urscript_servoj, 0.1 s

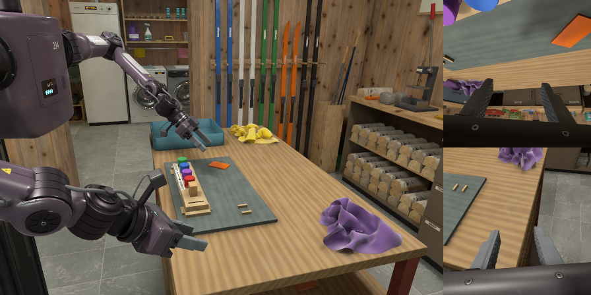R joints 7 94 -46 120 2 -3 -106, 484 -291 1034, 71 42 -57, 50 -86 0, 45. L joints 102 81 -137 118 -9 -23 90, 513 300 1007, 70 -17 -69, 26 97 2, 63. Torso joints 856. Base. Camera 505 -786 1414, 6 93 -36, 100 -6 1
servoj([0.1149, 1.6469, -0.7967, 2.1023, 0.0263, -0.0487, -1.8448]) # right
rq_move(150) # right
servoj([1.7794, 1.4198, -2.3959, 2.0672, -0.1497, -0.4016, 1.5759]) # left
rq_move(109) # left
set_torso([0.856])
set_base([0.000, 0.000, 0.0000])

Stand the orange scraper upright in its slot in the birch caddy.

servoj([0.1185, 1.6544, -0.7939, 2.1079, 0.0227, -0.0494, -1.8373]) # right
servoj([1.7999, 1.4818, -2.3506, 1.9218, -0.2300, -0.1361, 1.4588]) # left
rq_move(95) # left
set_torso([0.853])
set_base([0.000, 0.000, 0.0003])
